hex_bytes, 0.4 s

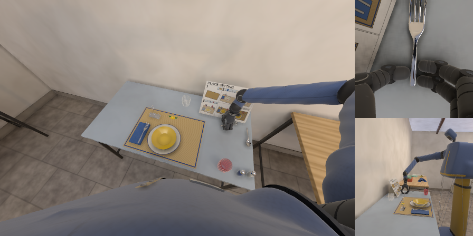R 415 910 546, 0 100 1, 12 1 -99, 12, tips 0 -18 159, 15 17 160, -15 16 160. Base. Head 4 55. Camera 912, 0 82 57, 100 0 0

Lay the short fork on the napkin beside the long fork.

800800800800800800FFF80083A7FF8007B27FF8007B27FF800800800800800
